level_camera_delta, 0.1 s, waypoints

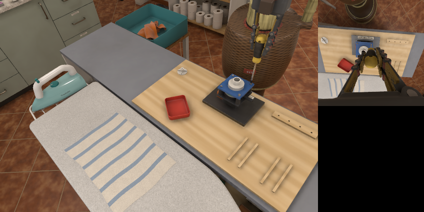R 278 458 631, 1 100 1, 78 0 -63, 31. Camera 747, -9 75 66, 99 12 0

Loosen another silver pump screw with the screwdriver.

R501499499500588500491
